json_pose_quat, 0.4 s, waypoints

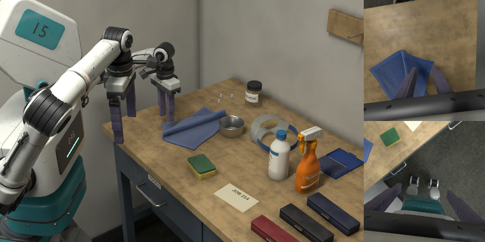R 304 25 1184, 0 0 -100, 0 -100 0, 128. L 319 497 934, 0 0 -100, -71 70 0, 41. Camera 692 -1199 1981, -16 84 -53, 99 17 -2
{"right": {"position": [0.304, 0.025, 1.184], "rotation": [0.000, -1.000, 0.000, 0.000], "gripper": 0.128}, "left": {"position": [0.319, 0.497, 0.934], "rotation": [0.002, 0.386, -0.923, 0.001], "gripper": 0.041}}

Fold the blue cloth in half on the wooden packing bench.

{"left": {"position": [0.309, 0.516, 0.911], "rotation": [0.001, 0.374, -0.927, 0.001]}}
